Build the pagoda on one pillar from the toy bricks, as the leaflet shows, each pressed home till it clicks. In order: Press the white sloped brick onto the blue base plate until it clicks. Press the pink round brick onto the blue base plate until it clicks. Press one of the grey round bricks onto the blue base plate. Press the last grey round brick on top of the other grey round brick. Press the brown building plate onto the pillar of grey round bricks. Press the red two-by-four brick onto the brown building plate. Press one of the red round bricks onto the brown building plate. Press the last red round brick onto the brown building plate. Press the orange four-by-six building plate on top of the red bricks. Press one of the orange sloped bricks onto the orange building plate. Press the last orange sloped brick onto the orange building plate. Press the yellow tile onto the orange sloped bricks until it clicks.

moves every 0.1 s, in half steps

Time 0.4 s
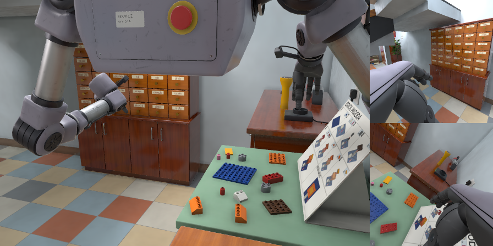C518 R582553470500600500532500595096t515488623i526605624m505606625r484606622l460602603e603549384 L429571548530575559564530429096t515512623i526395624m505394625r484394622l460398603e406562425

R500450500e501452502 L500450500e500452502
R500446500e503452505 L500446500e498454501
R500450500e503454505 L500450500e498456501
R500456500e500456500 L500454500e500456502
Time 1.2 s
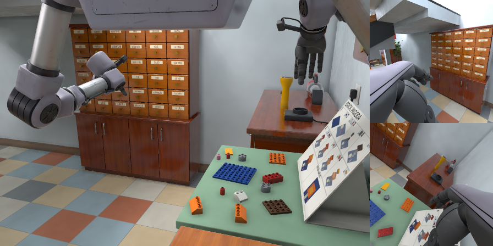C518 R582536470500600500532500595096t515488623i526605624m505606625r484606622l460602603e603531384 L429555548530575559564530429096t515512623i526395624m505394625r484394622l460398603e406544425

hold
hold
hold
hold
B501503499
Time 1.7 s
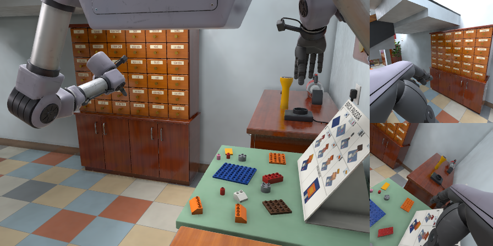C518 R582536470500600500532500595096t515488623i526605624m505606625r484606622l460602603e603531384 L429555548530575559564530429096t515512623i526395624m505394625r484394622l460398603e406544425

B504510498
B508520496
R497500503 B513530493
B517539490
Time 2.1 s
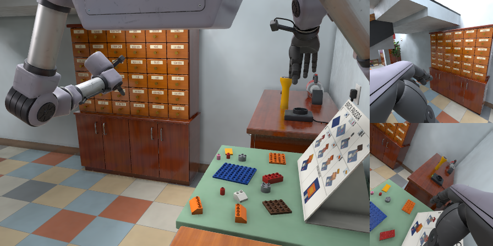C518 R578536474500600500533500594096t515488623i526605624m505606625r484606622l460602603e597531388 L425555553531575559563530428096t515512623i526395624m505394625r484394622l460398603e401544431

B520546489
B523553488
B525559486
B527562485
